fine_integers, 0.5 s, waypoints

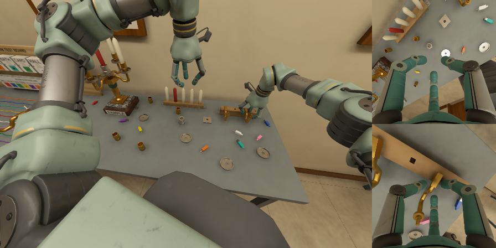R 690 -47 50, 21 7 -98, 29 -96 0, 34, tips 0 -25 147, 22 12 146, -22 13 147. L 483 218 274, 18 3 -98, 11 -99 -1, 34, tips 0 25 147, 22 -13 147, -22 -13 147. Base. Camera 98 36 498, 61 30 -73, 44 -90 0
69048,-4657,5020,-30552,-4585,-3375,3379,0,-2488,14698,2157,1191,14633,-2164,1286,14656,48289,21788,27385,-31009,-1640,-2874,3445,0,2506,14652,2209,-1274,14692,-2155,-1290,14665,0,0,0

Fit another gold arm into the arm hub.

69055,-4663,4959,-30547,-4580,-3359,2068,0,-2105,14641,1571,943,14668,-1423,840,14662,48326,21784,27357,-31004,-1637,-2868,3431,0,2528,14714,2213,-1297,14661,-2134,-1285,14641,-6,18,1
